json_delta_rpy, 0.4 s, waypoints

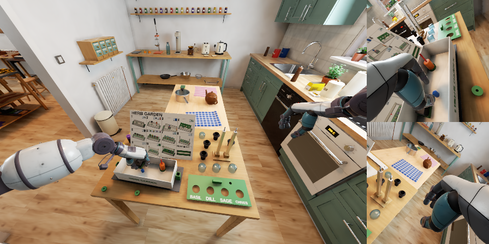R 597 -404 344, 0 0 -100, 98 18 0, 35, tips 21 30 153, 34 85 155, 9 86 154. L 497 293 73, 0 0 -100, -45 89 0, 19, tips 21 -31 153, 22 -85 155, 9 -55 93. Base. Camera 161 10 714, 75 9 -65, 12 -99 0

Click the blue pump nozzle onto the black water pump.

{"right": {"position": {"x": -0.2, "y": -0.3, "z": -0.1}, "grip": 0.30, "thumb": {"thumb_x": 0.1, "thumb_y": -0.2, "thumb_z": 0.0}, "index": {"index_x": 0.0, "index_y": -0.1, "index_z": 0.0}}, "left": {"position": {"x": -2.2, "y": 2.5, "z": -38.1}, "rotation": {"roll": -0.1, "pitch": 0.1, "yaw": 0.1}, "thumb": {"thumb_x": -0.2, "thumb_y": 0.0, "thumb_z": -0.1}, "index": {"index_x": -0.3, "index_y": 0.2, "index_z": 0.0}, "middle": {"middle_x": 0.0, "middle_y": 0.0, "middle_z": 0.1}}}
